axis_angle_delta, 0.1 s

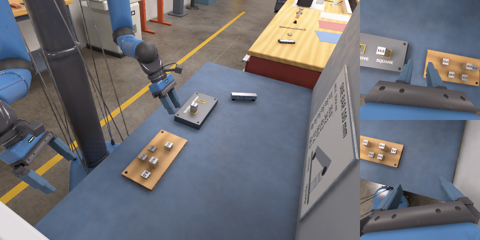R 504 -322 150, 43 27 -86, 59 -80 5, 94. L 509 108 118, 51 12 -85, 23 -97 0, 36. Base. Camera 937 -380 614, -48 59 -65, 75 66 4

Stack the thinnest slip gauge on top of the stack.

right position: 0.0 0.0 0.0
left position: 0.2 -5.3 -0.1; rotation: -0.87 0.04 -0.48 0.4
base: 0.0 0.0 0.0
